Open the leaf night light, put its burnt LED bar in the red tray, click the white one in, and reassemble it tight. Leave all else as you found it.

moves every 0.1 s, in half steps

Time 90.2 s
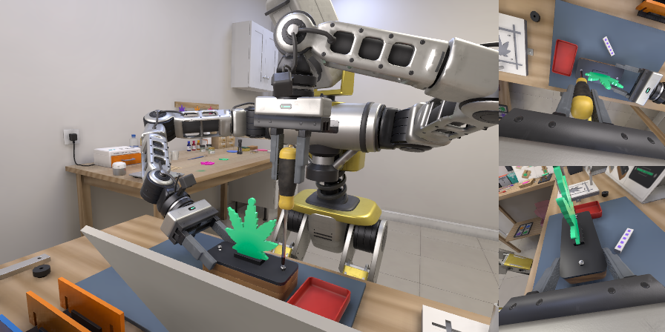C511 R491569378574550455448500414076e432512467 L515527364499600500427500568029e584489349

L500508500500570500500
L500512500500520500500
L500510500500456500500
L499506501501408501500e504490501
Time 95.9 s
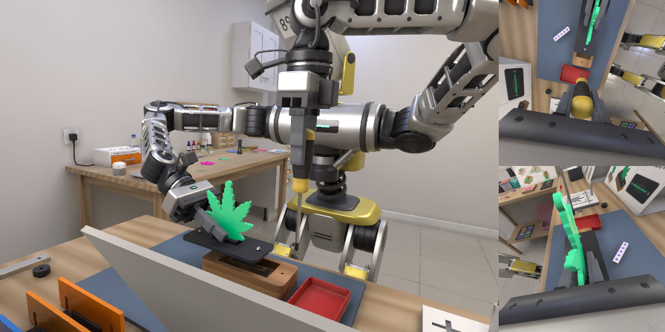C511 R489558379574550455448500415019e431505470 L520518361500600501552499586029e592464359

R416500552
R413500552
R414500551e498498554
R420504548e499498544
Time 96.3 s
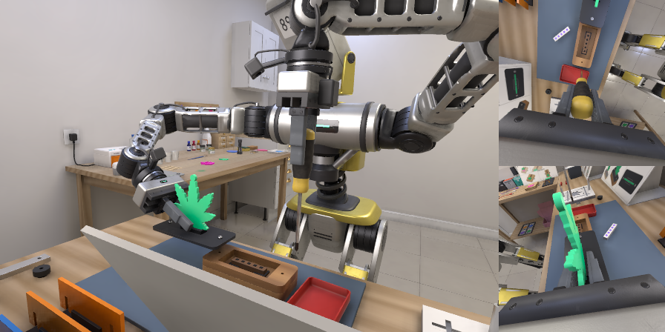C511 R471558390574550455448500415019e430506483 L520518361500600501552499586029e592464359

R445518533e500502523
R471534519e502514507
R492526506
hold
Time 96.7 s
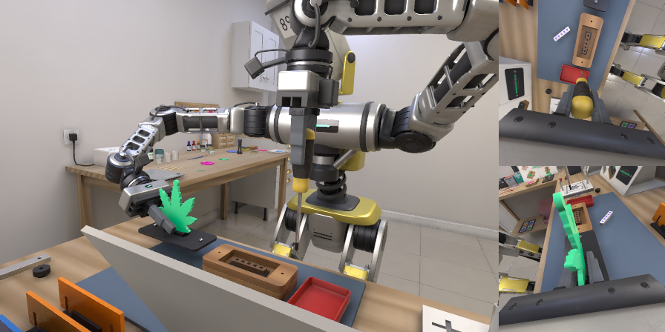C511 R463563395574550455448500414019e431508486 L520518361500600501552499586029e592464359

hold
hold
R500500500
R500504500
R500524500
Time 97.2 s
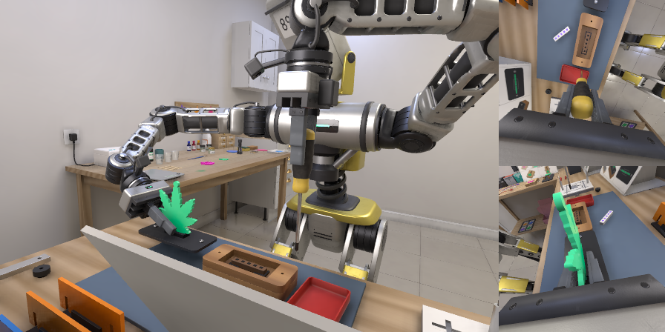C511 R463563395574550455448500414019e431508486 L520518361500600501552499586029e592464359

R499544499
R499546499
R500534500
R500518500
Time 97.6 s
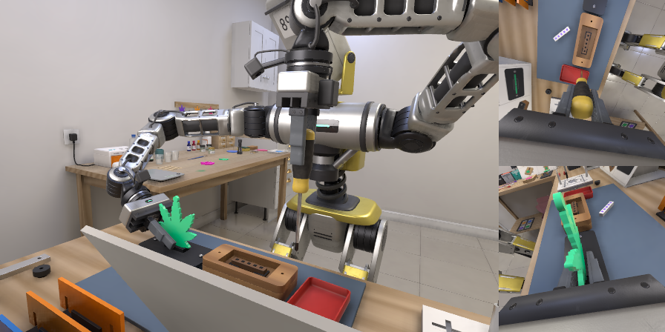C511 R463571395574550455448500414019e431512484 L520518361500600501552499586029e592464359

hold
hold
hold
hold
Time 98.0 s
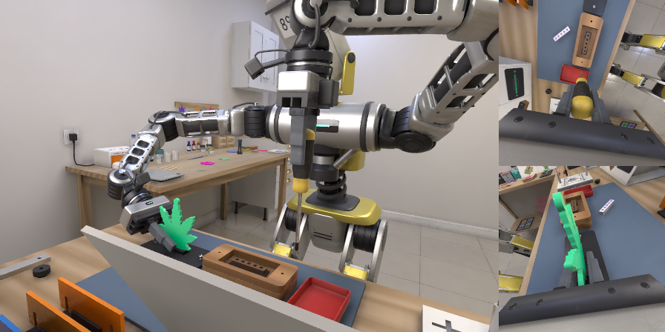C511 R463572395574550455448500414019e431512483 L520518361500600501552499586029e592464359

R500502500500500500519
hold
hold
hold
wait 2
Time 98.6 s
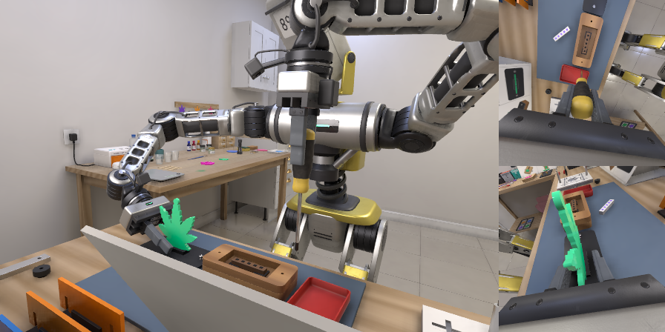C511 R463572395574550455448500414038e431513483 L520518361500600501552499586029e592464359

R489476509503500503500
R479450513504500507500
R487430507509500517500
R504426499515500525500e502438507
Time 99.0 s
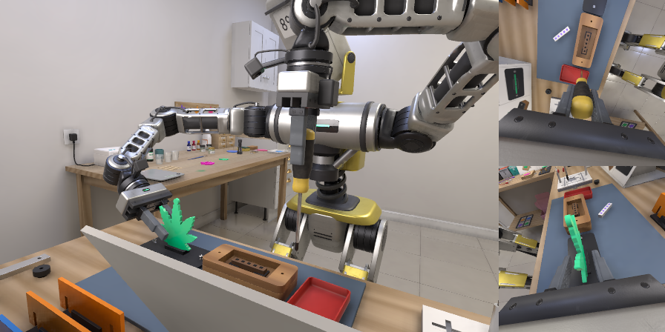C511 R460564396571556457448500414038e431507487 L520518361500600501552499586029e592464359

R518430490517500528500
R528442483519500529500
R542462474519500529500
R555480467517500528500
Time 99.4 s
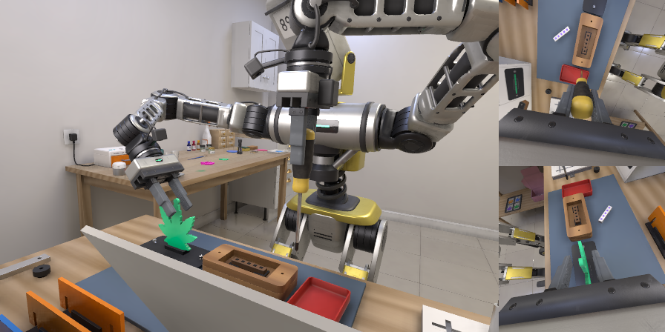C511 R466551393557575465448499414038e431494482 L520518361500600501552499586029e592464359

R567496459517500525500
R576506454514500522500 L499502501
R580514449509500514500e530458406 L486520506
R580522449504500507500 L473540513
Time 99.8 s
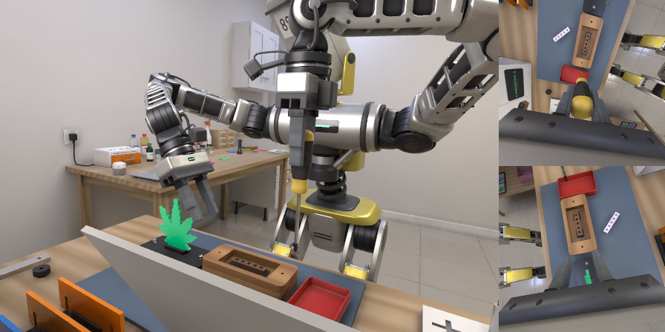C511 R482552383544586473449500414038e436484464 L519520362500600501552499586029e591464359

R577526449 L471550516
R577528452500502500500 L476548513
R569524458 L486538506
R553520465 L494526503e494504500
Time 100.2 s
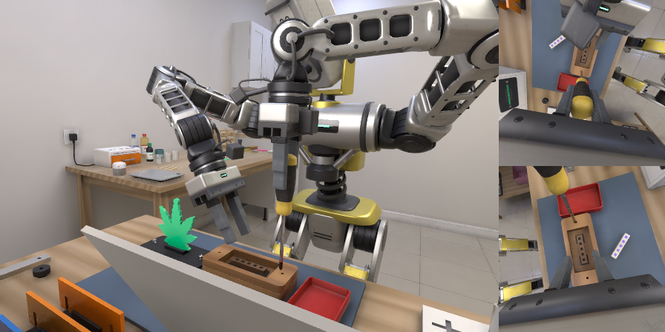C511 R498558374543587474448500415038e443483447 L514530364500600501552499586029e585467358

R529510481 L499512501
R510504493
hold
hold
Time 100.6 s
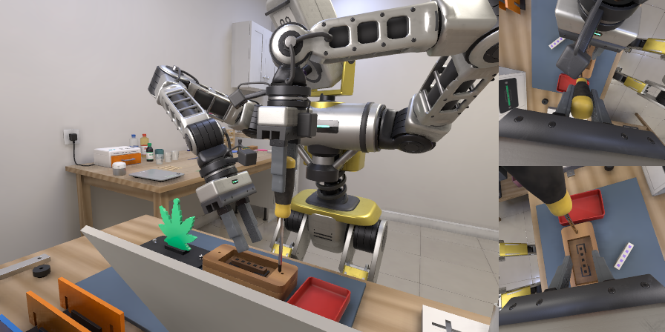C511 R502559371543586474448500415038e446484443 L514530364501600500551499586029e585467358

hold
R499514501500500500486
R500528500
R500536500e504510487
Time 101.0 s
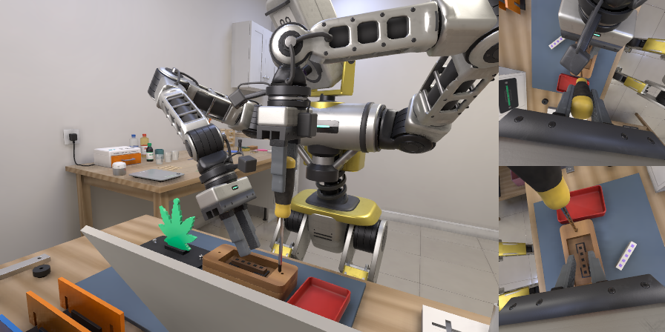C511 R502563371543586474448500415024e445485443 L514530364501600500552499586029e585467358

R499534499
R499532499
R499530499
R499518499
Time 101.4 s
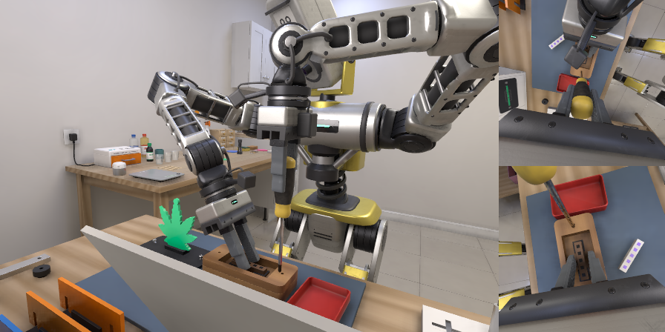C511 R502569371543586474448500415024e446488441 L514530364500600500552499586029e585467358

hold
hold
R500500500
R500500500500500500476
hold
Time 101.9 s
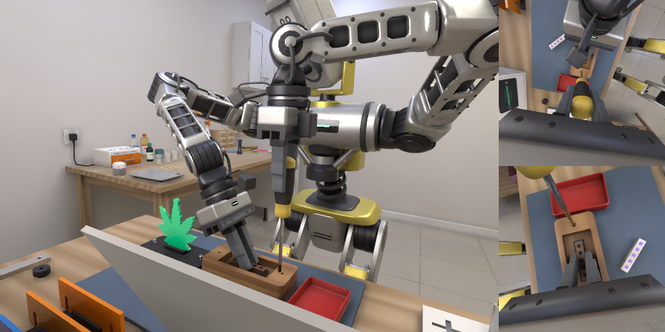C511 R502570371543586474448500415013e446488440 L514530364500600500551500586029e585467358

hold
hold
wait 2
Re496506504
Re489528506
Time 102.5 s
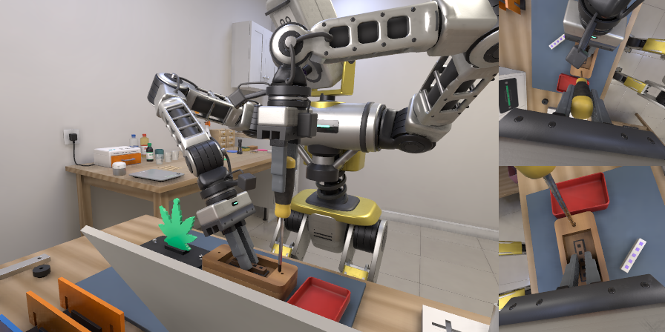C511 R502570371543587474448500414013e446489441 L514530364500600500552500586029e585467358

Re480540514
Re480548514
Re482552516
Re486556512
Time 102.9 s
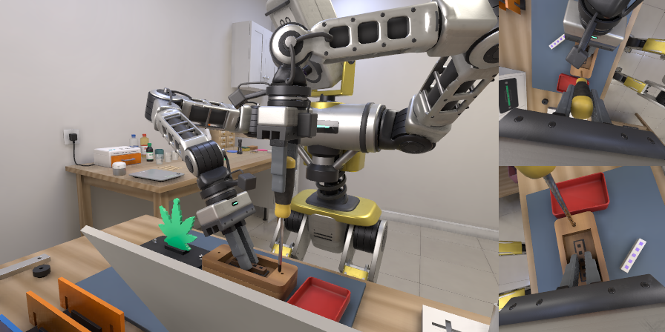C511 R502570371543586474448500414013e442498443 L514530364500600500551500586029e585467358

Re487556513
R497496497e492542509
R497490497e496518507
R497484497
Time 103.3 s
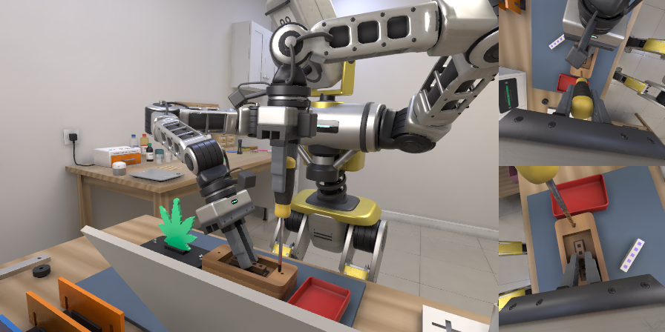C511 R502568371543586474448500415013e440506445 L514530364500600500551500586029e585467358

R500486497499502501500
R503488497500502500500 L501502499
R503490497500502500500 L501486499
R504486499500504500500 L514470491
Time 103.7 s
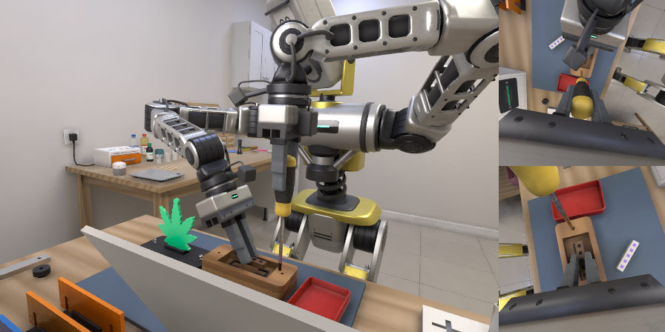C511 R502565370542586472446499416013e440504445 L515527363500600501552499586029e587466358

R507476498500506500500 L538458478
R511476491500512500500 L560456464
R521486481500524500500 L570452457
R527496476500534500500 L573450454e571494505
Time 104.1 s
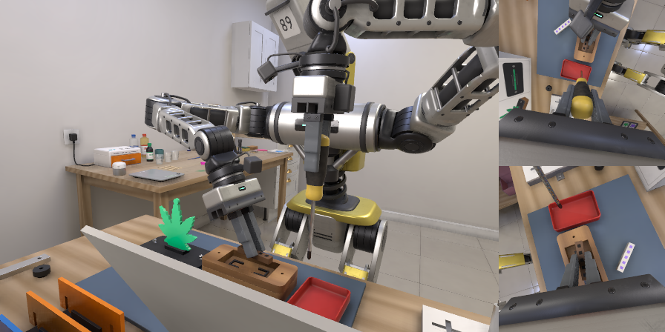C511 R505562368538586467436499423013e441502444 L527519356500600501552499586029e597466358

R529498473500536500500 L574450455
R528500474500536500500 L574450455
R528500474500536500500 L574450455
R529500476499536499500 L570454457
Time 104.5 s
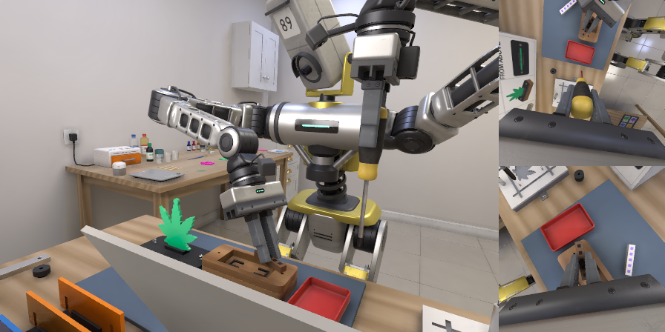C511 R511562362528587459418500443013e446497437 L543508347500600501552499586029e611466359

R529498476499536499500 L563458461
R528500477500538500500e536482463 L545470471
R527500476500538500500e540484461 L521486487
R527500476500536500500e542488463
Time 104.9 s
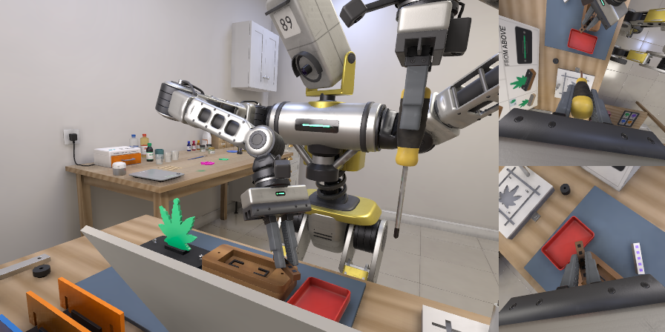C511 R517561357516586452406499467013e454494429 L551503342500600501552499586029e618467360

R527500476500536500500
R528500477500536500500
R528500477500536500500
R527500478500536500500
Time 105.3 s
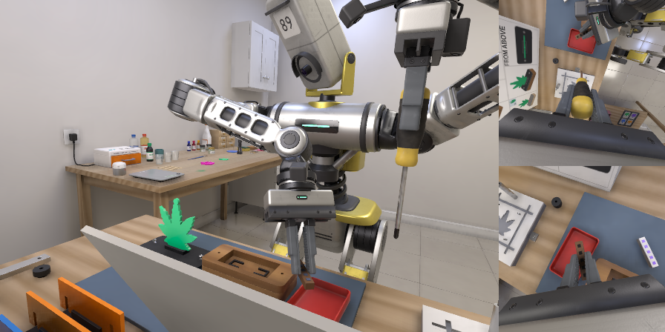C511 R523562352503586450400500493013e464494421 L550503342500600501552499586029e617467360

R527502478500536500500
R522512483500532500500
R517530488500520500500
R508532494499510499500
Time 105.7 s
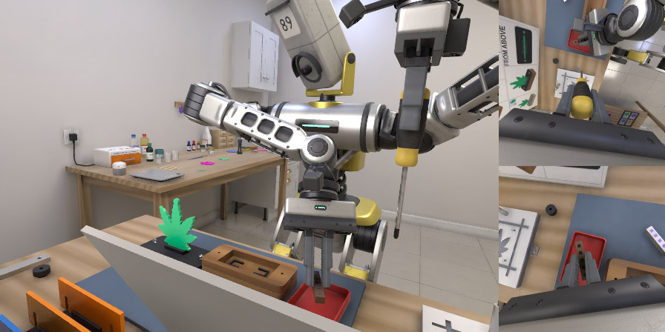C511 R527566349494587450401500512013e473496415 L550503342500600501552499586029e617467360

R501518499
hold
hold
R500500500
R500510500
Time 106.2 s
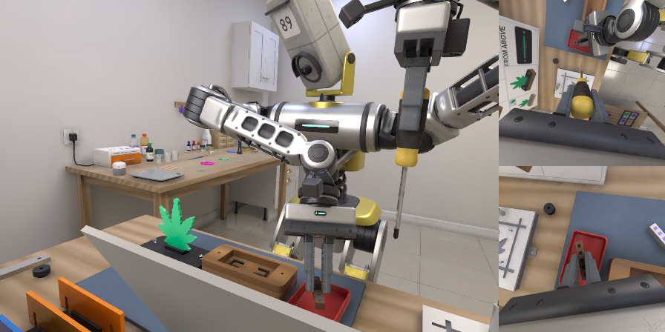C511 R527567349494586450401500513013e474497415 L550503342500600501552499586029e617467360

R501524501
R500532503
R499532501
R500522500
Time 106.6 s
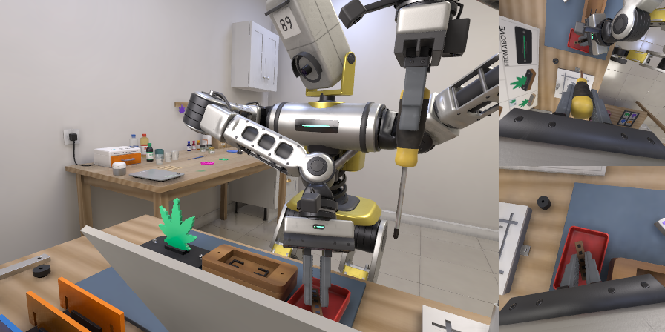C511 R527573349494586450401500513013e474501414 L550503342500600501552499586029e617467360

hold
hold
hold
R500500500500500500515
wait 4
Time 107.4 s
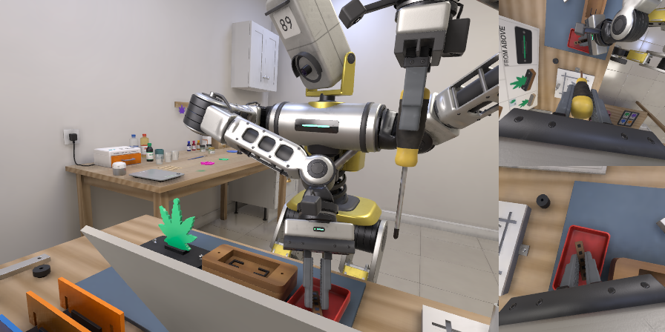C511 R527574349494586450401500513024e474501414 L550503342500600501552499586029e617467360

hold
hold
hold
R497468500
R487438502501496501500
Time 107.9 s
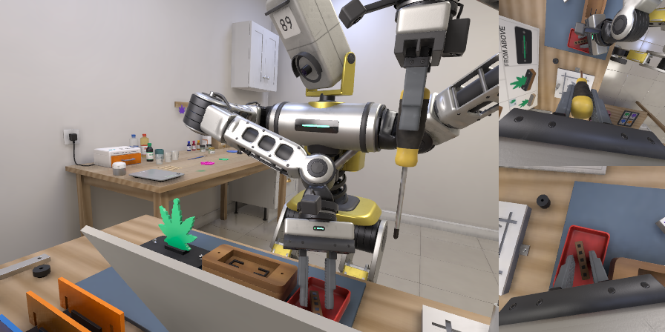C511 R527571349494586450401500513028e474500414 L550503342500600501552499586029e617467360

R455442503500488500500e455458529
R418470504500478500500
R397488506500474500500
R393496507500472500500
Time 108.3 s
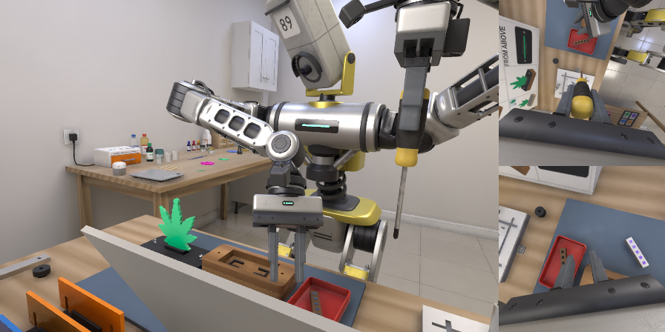C511 R510563350502586450400500497028e456495427 L550503342500600501552499586029e617467360

R393500507500472500500
R394502506500472500500
R408502506500476500500
R429500504500482500500
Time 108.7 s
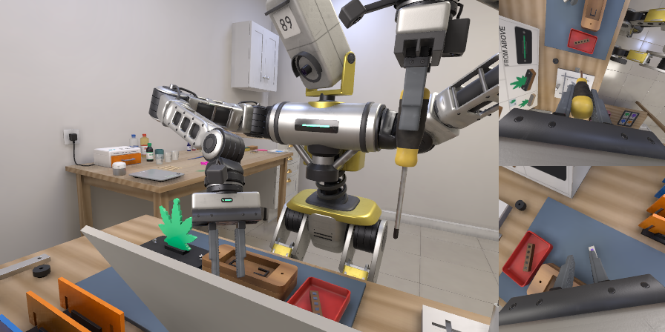C511 R491563351510586450402500480028e447497436 L550503342500600501552499586029e617467360

R460500503501488501500
hold
R499500499
hold
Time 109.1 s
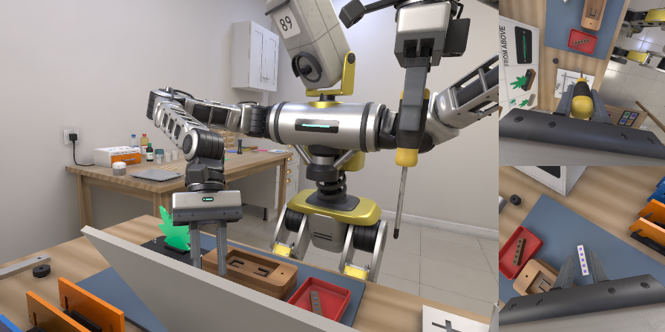C511 R486563351513587451403500475028e445498439 L550503342500600501552499586029e617467360

R500500500
hold
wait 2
R503528500e504506493
R504554501
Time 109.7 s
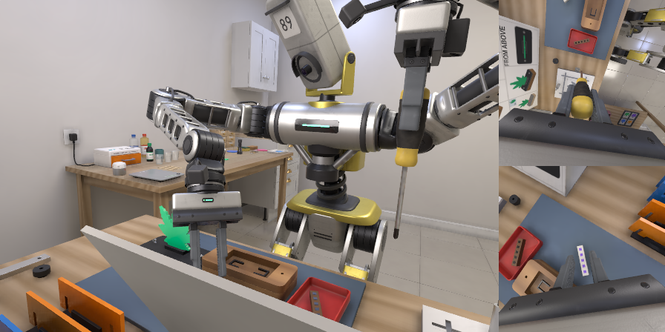C511 R486565351512586451403500475028e445498439 L550503342500600501552499586029e617467360

R503560503
R501544501
R501522499
R500508500
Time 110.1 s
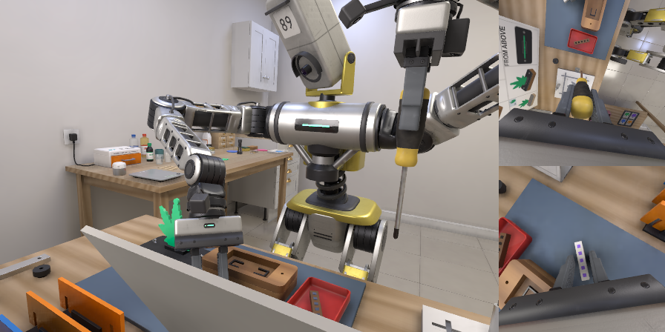C511 R486574351512587451403500475028e446503437 L550503342500600501552499586029e617467360

hold
hold
R500498500500500500472
hold
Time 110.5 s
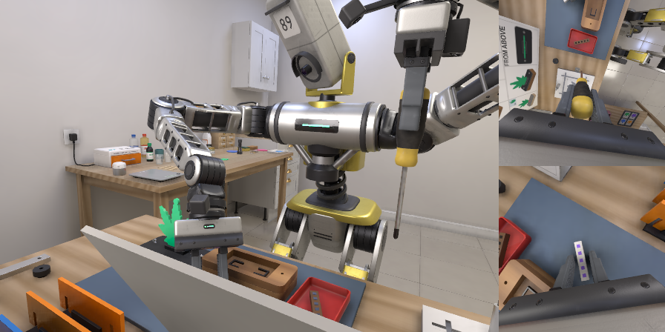C511 R486575352512587451403500475016e445503437 L550503342500600501552499586029e617467360

hold
hold
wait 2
R503470503500496500500
R507442507500492500500
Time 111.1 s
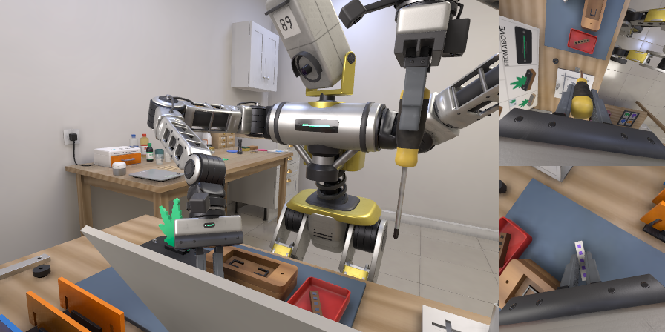C511 R487573352513587452404500474013e445502438 L550503342500600501552499586029e617467360

R514446517500480500500
R522470527500470500500
R524486529500464500500
R526492531500464500500
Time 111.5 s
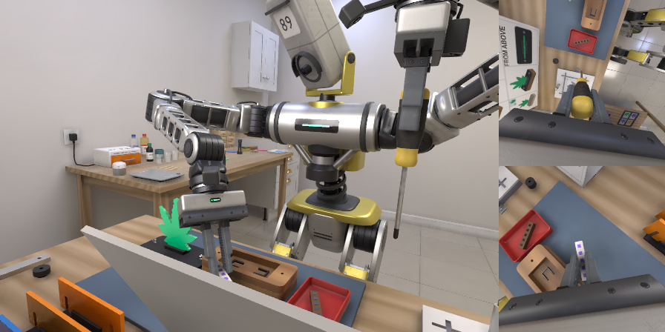C511 R490564356522586455410499456013e443499442 L550503342500600501552499586029e617467360

R526496531501464499500
R527496532501464499500
R525496532500464500500
R525496532500462500500
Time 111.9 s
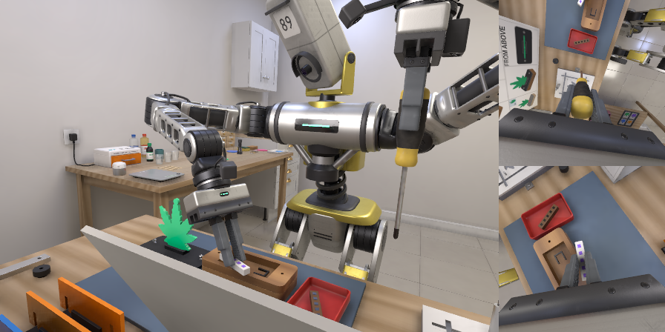C511 R496563363533587462425499434013e441501444 L550503342500600501552499586029e617467360

R526496534500462500500
R525496532500464500500e496500507
R519508527500472500500
R513520518500480500500
